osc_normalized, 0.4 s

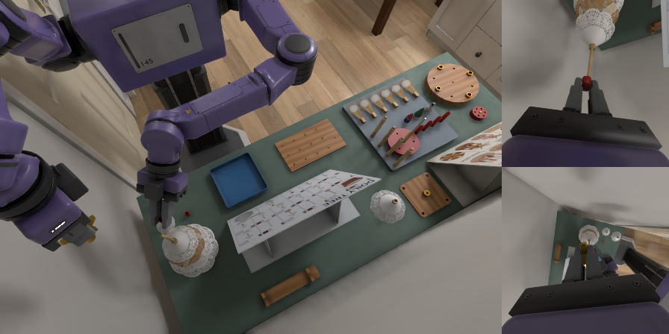R 600 -205 588, 9 -17 -98, -88 -47 0, 10. L 551 -155 350, 55 -44 -71, 63 78 0, 16. Camera 768 14 973, -38 10 -92, 39 92 -6

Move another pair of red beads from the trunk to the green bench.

[0.000, 0.001, 0.000, 0.000, 0.000, 0.000, 1.00, -0.250, 0.153, -0.491, -0.012, -0.006, 0.407, 0.99]
